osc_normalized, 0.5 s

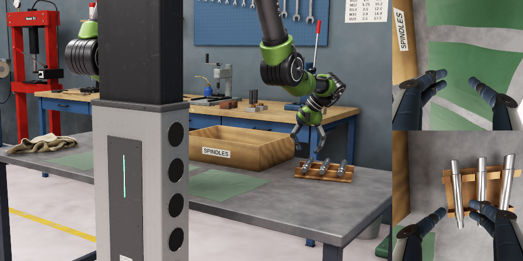R 557 -180 95, 0 0 -100, 27 -96 0, 42, tips 0 -30 145, 12 29 147, -12 29 147. L 221 243 114, 38 0 -93, -93 0 -38, 39, tips 0 29 146, 12 -28 146, -12 -28 146. Base. Camera -1058 -889 458, 79 59 -17, 60 -80 0

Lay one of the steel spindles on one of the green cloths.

[0.010, -0.003, -0.147, 0.000, 0.000, 0.000, 0.33, 0.000, 0.000, 0.000, 0.000, 0.000, 0.000, 0.000, 0.000, 0.000, 0.000, 0.000, 0.000, 0.000, 0.000, 0.000, 0.37, 0.000, 0.000, 0.000, 0.000, 0.000, 0.000, 0.000, 0.000, 0.000, 0.000, 0.000, 0.000]
